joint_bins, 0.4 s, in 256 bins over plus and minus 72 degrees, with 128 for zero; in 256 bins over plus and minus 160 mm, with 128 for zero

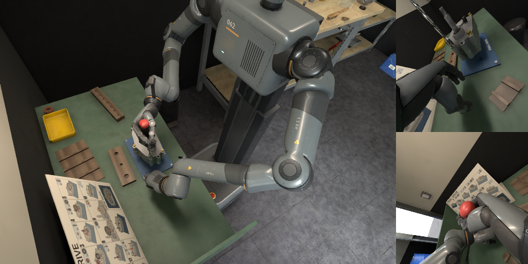R joints 3 41 -46 119 -6 -14 141, 497 12 1140, 16 99 -2, 94 -16 -32, 0, tips 19 50 120, 24 58 126, 6 45 122, -14 60 121. L joints 52 47 -86 90 87 -27 -33, 515 69 879, 0 0 -100, -22 97 0, 58, tips 16 -9 124, 27 -84 125, 6 -84 125, -13 -40 67. Torso joints 843. Base. Camera 698 393 1807, -42 -39 -82, -77 62 10

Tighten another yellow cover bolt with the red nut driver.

102 81 137 121 78 111 131 0 128 128 128 128 128 128 128 128 128 128 129 128 128 127 128 127 128 128 128 154 128 128 128 128 128 128 128 128 128 128 128 128 129 128 128 128
